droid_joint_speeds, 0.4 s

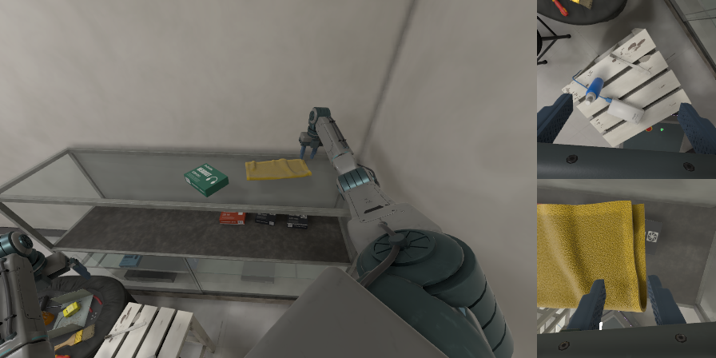R joints 47 51 51 40 -101 4, 600 -742 1113, 15 4 -99, -54 -83 -12, 44. L joints 44 0 63 0 -107 0, 724 239 991, 0 0 -100, 0 -100 0, 110. Torso joints 894. Camera 120 -60 1617, 58 -52 -62, -67 -75 0

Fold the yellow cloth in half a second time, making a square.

[0.09, -0.09, -0.35, -0.13, 0.16, -0.13, 0.60, 0.00, 0.00, 0.00, 0.00, 0.00, 0.00, 0.00, 0.000]
